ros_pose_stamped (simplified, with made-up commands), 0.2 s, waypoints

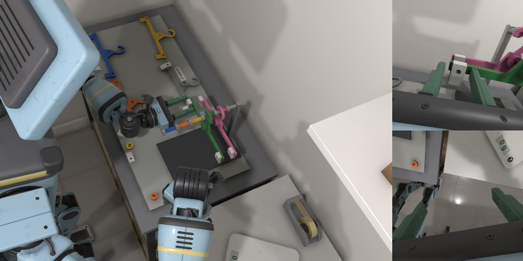R 376 -301 1080, 0 1 -100, 43 -91 -1, 110. L 572 94 944, 100 1 1, 1 -100 1, 41. Base. Camera 188 -583 2072, 28 43 -86, 90 -42 8
right_pose: {position: {x: 0.3760, y: -0.3012, z: 1.0801}, orientation: {x: -0.976, y: -0.218, z: 0.001, w: 0.004}}
right_gripper: {position: 0.1100}
left_pose: {position: {x: 0.5721, y: 0.0940, z: 0.9441}, orientation: {x: -0.704, y: -0.006, z: -0.710, w: 0.002}}
left_gripper: {position: 0.0413}
base: {forward: 0.0000, left: 0.0000, turn_left: 0.000}

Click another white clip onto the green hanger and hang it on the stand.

right_pose: {position: {x: 0.3760, y: -0.3012, z: 1.0805}, orientation: {x: -0.976, y: -0.218, z: 0.001, w: 0.004}}
left_pose: {position: {x: 0.5721, y: 0.0938, z: 0.9450}, orientation: {x: -0.704, y: -0.005, z: -0.710, w: 0.003}}
left_gripper: {position: 0.0425}
base: {forward: 0.0000, left: 0.0001, turn_left: 0.000}
